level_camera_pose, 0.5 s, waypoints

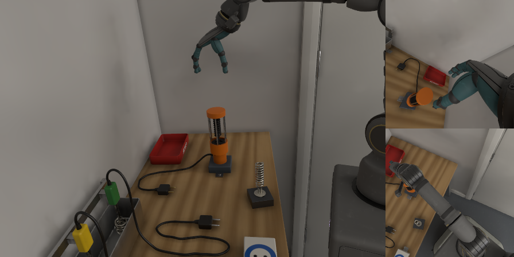R 27 186 763, 0 100 0, -87 0 49, 72, tips 12 -3 104, 18 81 106, 3 81 106. Base. Camera 512, -5 43 90, 99 12 0
R507547441500600500413500549072t500500500i500500500m500500500 B500500500

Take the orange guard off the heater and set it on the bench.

R507569441500600500413500549072t500500501
